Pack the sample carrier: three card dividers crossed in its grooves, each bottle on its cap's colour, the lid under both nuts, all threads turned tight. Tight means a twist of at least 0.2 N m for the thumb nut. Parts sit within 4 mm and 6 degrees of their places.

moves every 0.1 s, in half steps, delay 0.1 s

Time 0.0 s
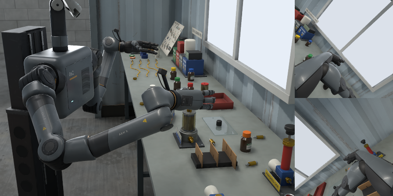C519 R542598547523521595597507475096t517487622i529606624m506607625r482607621e429627494 L503589716572511431431498428096t517513622i529394624m506393625r482393621e430657685

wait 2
Lr501511502
Lr504542495
Lr505564468
Lr504554450
Lr501527455
hold
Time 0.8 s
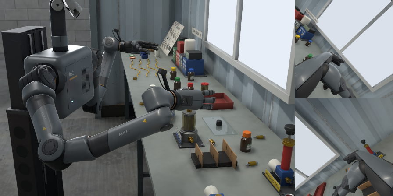C519 R542598547523521595597507475096t517487622i529606624m506607625r482607621e429627494 L503589716572511431431498428096t517513622i529394624m506393625r487456594e430657685

Lr500501492
Lr500499495
R500496500 L500496500
R500484500e500484500 L500484500r500499497e500484500
R500468500e500468500 L500468500e500468498
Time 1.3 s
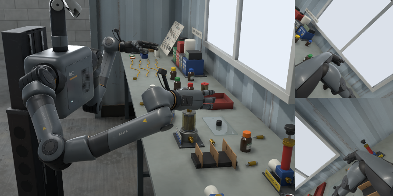C519 R542597547523521595597507475096t517487622i529606624m506607625r482607621e429627494 L503589716572511431431498428096t517513622i529394624m506393625r487460568e430657685

R498454500e500456500 L498456500e500458502
R498448500e502454498 L498448500e501454510
R500452500e502456498 L500452500e500456506
R500460500e500458500 L500460500e500460500
R500460500e500460500 L500460500e500460500
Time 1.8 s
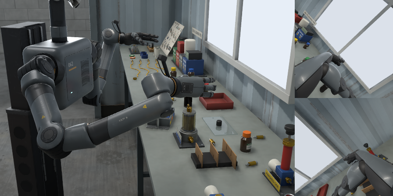C519 R541585547523521595597507475096t517487622i529606624m506607625r482607621e430616494 L503577716572511431431498428096t517513622i529394624m506393625r487460567e430646687

R500460500e500460500 L500460500e500460498
R500460500e500460500 L500460500e500460498
R500460500e500460500 L500460500e500460500
R500462500e500462500 L500462500e500462498
R500472500e496468502 L500472500e499466488
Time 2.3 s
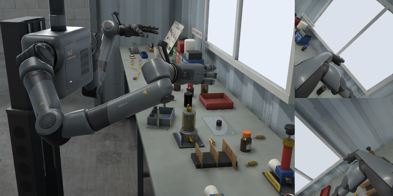C519 R542574547523521595597507475096t517487622i529606624m506607625r482607621e430605494 L503566716572511431431498428096t517513622i529394624m506393625r487460567e430635687

R500488500e496482502 Le499480488
hold
hold
hold
L500498500
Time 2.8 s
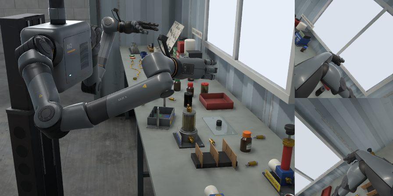C519 R542571547523521595597507475096t517487622i529606624m506607625r482607621e429600494 L503563716572511431431498428096t517513622i529394624m506393625r487460567e430631685

hold
B500500496
B500500489
B500500479
B500500469
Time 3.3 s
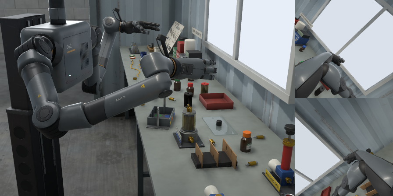C519 R540571545524521595596507474096t517487622i529606624m506607625r482607621e428600494 L505563714570511430430497429096t517513622i529394624m506393625r487460567e431631685

R498500496 L500498496 B500500461
B500500454
B500500448
L502500500 B500500442
R498500498 B500500436
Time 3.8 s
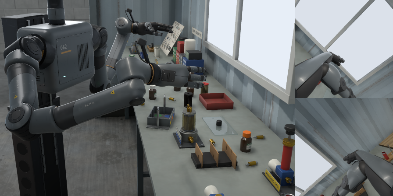C519 R527571522540521589590507458096t517487622i529606624m506607625r482607621e410600491 L521563695558511419419498442096t517513622i529394624m506393625r487460567e442631679

B500500430
B500500426
L498498498 B500500422
B500500420
R500498500 B500500418
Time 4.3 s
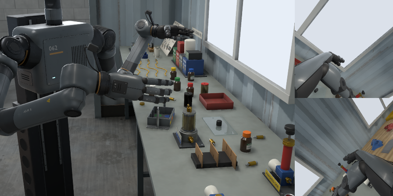C519 R498571490563521575576507435096t517487622i529606624m506607625r482607621e378600493 L540563658533511406406498466096t517513622i529394623m506393625r487460567e459631666

L500500500 B500500418
B500500418
B500500419
B500500422
B500500425
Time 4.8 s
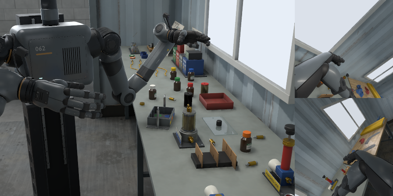C519 R457571466583521552552507415096t517487622i529606624m506607625r482607621e343600506 L548563613503511401400498496096t517513622i529394624m506393625r487460567e473631645

B500500430
B500500434
B500500441
L500500502 B500500447
R502500502 B500500455
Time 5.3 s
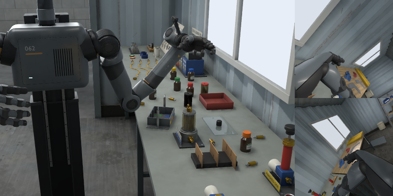C519 R419571457593521530529507405096t517487622i529606624m506607625r482607621e318600524 L544563576478511403402498521096t517513622i529394623m506393625r487460567e480631625

B500500462
L500500502 B500500470
B500500478
R502500500 L502500502 B500500487
R504500500 L502500504 B501500496
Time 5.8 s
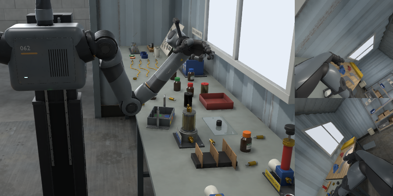C519 R401571456596521518517507402096t517487622i529606624m506607625r482607621e307600536 L539563560467511406406498533096t517513622i529394624m506393625r487460567e481631614

B506500500
B516500501
B527500501
B537500501
B546500501
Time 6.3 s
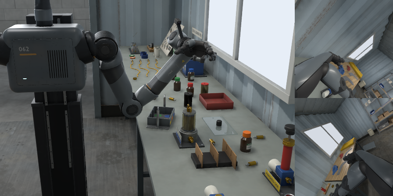C519 R402570448596521518517506402096t517487622i529606624m506607625r482607621e308600530 L540562552467511406406498533096t517513622i529394624m506393625r487460567e482631608

B554500501
B559500502
B563500502
R500500498 B565500502
B566500501
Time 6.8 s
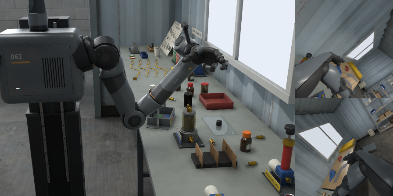C519 R406571416596521519517507402096t517487622i529606624m506607625r482607621e311600500 L544563521467511406406498533096t517513622i529394623m506393625r487460567e485631578

B565500501
B562500501
B557500501
B551500501
B543500501
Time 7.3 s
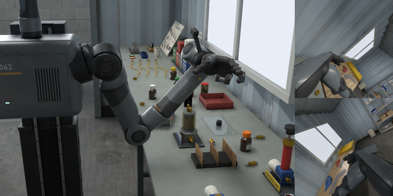C519 R410571382596521519518507402096t517487622i529606624m506607625r482607621e315600465 L548563487467511406405497533096t517513622i529394623m506393625r487460567e489631544

B534500501
B524500500
B513500500
B504500501
B499500506
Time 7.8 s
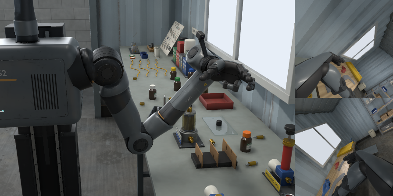C519 R412571368596521519518507402096t517487622i529606623m506607625r482607621e317600448 L550563473468512406405497532096t517513622i529394623m506393625r487460567e491631528

B499500513
B500500521
R504502496 B500500528
B500500534
B500500541
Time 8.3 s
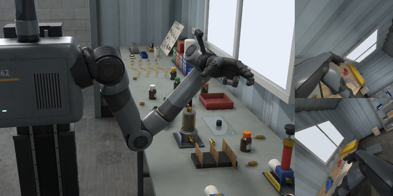C519 R423571369594521526525507403096t517487622i529606623m506607625r482607621e322600443 L552563484474511404403498526096t517513622i529394624m506393625r487460567e491631533

R500498504 L500500506 B500500547
B500500553
R502500500 B500500557
B500500562
B500500567
